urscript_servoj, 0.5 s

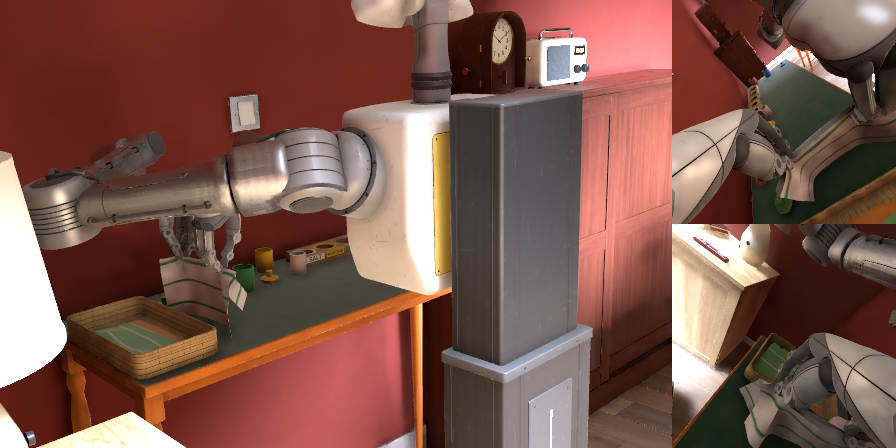R joints 66 22 -60 118 67 -72 12, 468 154 152, 0 0 -100, 1 100 0, 0, tips 19 50 132, 25 62 134, 5 53 135, -12 54 132. L joints 63 58 -53 105 105 -66 -37, 619 160 150, 0 -1 -100, 0 100 -1, 0, tips 19 -51 133, 25 -64 135, 7 -53 136, -11 -52 132. Torso joints 690. Base. Camera -801 976 596, 73 -64 -24, -67 -74 -4
servoj([1.1507, 0.3843, -1.0475, 2.0625, 1.1663, -1.2509, 0.2088]) # right
rq_move(255) # right
set_thumb([0.019, 0.050, 0.132]) # right
set_index([0.025, 0.062, 0.134]) # right
set_middle([0.005, 0.053, 0.135]) # right
set_ring([-0.012, 0.054, 0.132]) # right
servoj([1.0965, 1.0134, -0.9309, 1.8256, 1.8302, -1.1582, -0.6373]) # left
rq_move(255) # left
set_thumb([0.019, -0.051, 0.133]) # left
set_index([0.025, -0.064, 0.135]) # left
set_middle([0.007, -0.053, 0.136]) # left
set_ring([-0.011, -0.052, 0.132]) # left
set_torso([0.690])
set_base([0.000, 0.000, 0.0000])

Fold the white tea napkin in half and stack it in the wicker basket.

servoj([1.1661, 0.3172, -1.0747, 1.9906, 1.1440, -1.2345, 0.2017]) # right
set_thumb([0.022, 0.077, 0.117]) # right
set_index([0.022, 0.048, 0.127]) # right
set_middle([0.005, 0.042, 0.129]) # right
servoj([1.0679, 1.0515, -0.9212, 1.8063, 1.8577, -1.1668, -0.7051]) # left
set_thumb([0.023, -0.082, 0.116]) # left
set_index([0.022, -0.045, 0.127]) # left
set_middle([0.005, -0.040, 0.129]) # left
set_base([0.000, 0.000, 0.0001])
